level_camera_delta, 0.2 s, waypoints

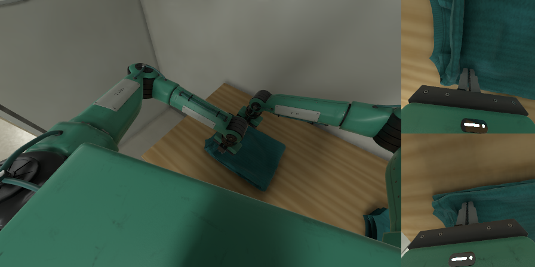R 228 601 426, -9 99 7, 76 12 -64, 3. L 104 599 285, -9 99 7, 75 12 -65, 4. Base. Head 18 57. Camera 633, 0 84 54, 100 0 0

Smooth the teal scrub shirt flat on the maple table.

R500504500500500500503 L500504500500500500503 B500500500
